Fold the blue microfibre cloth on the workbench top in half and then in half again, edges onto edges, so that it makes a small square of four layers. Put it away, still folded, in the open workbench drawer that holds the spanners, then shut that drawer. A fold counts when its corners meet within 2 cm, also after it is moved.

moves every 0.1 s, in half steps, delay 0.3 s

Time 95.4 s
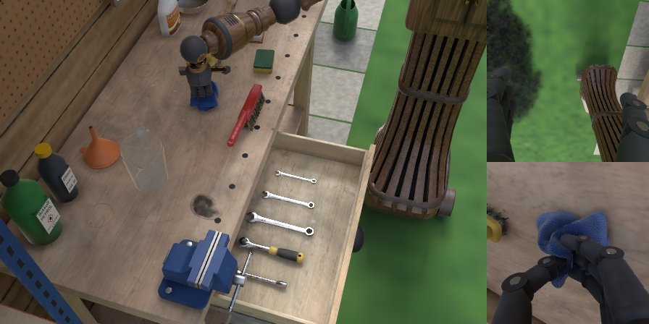C551 R455779552498594535504535407003t500489645i523501646m500510647r477505645e522731584 L716723461500600500405500532126t500576645i523426647m500426647r477426647e761623521

hold
hold
hold
R500500497506500501500
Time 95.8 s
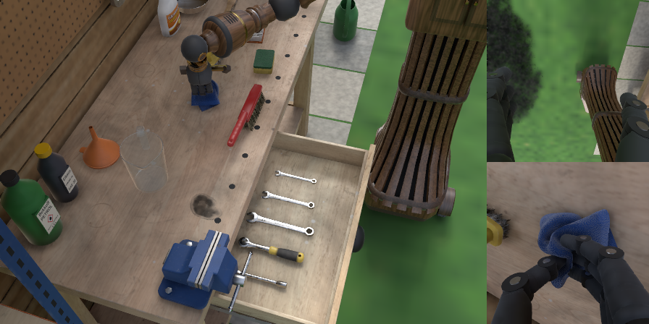C551 R455781555498594535504535406003t500489645i523501646m500510647r477505645e522732588 L716723461500600500405500532126t500576645i523426647m500426647r477426647e761623521

R500500493513500501500
R501504487520500500500
R501506484521500502500
R503506483518500502500
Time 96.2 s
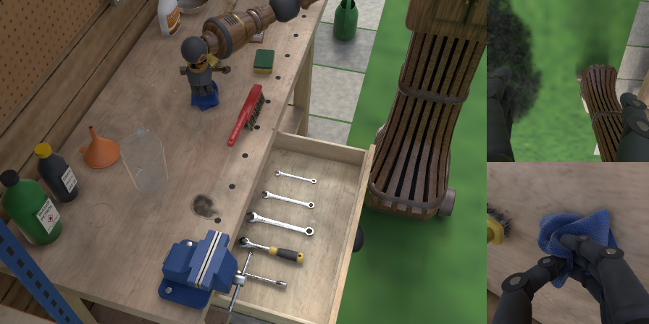C551 R455781554498593538504538408003t500489645i523501646m500510647r477505645e522732587 L716723461500600500405500532126t500576645i523426647m500426647r477426647e761623521

R501506484516500501500
R502506486
R502506489
R501504494
